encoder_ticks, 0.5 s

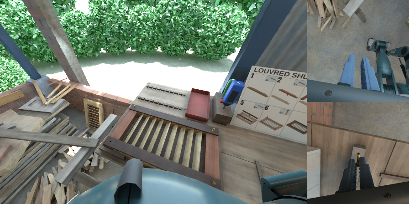R joints 98 109 -106 50 -86 82 -144, 106 -794 71, 1 0 -100, -100 9 -1, 8. L joints 134 101 -112 134 -79 111 -143, 259 385 205, 0 -1 -100, 0 -100 1, 13. Torso joints 411. Base. Head -9 43. Camera 111 -13 494, 72 -11 -68, -15 -99 0
3163,3288,847,2613,1065,2983,410,8,3578,3202,779,3578,1146,3314,417,13,411,0,0,2048,1949,2537

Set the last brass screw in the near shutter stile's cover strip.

3143,3439,968,3058,991,3075,704,0,3577,3203,778,3578,1144,3313,417,13,411,0,0,2048,1949,2537
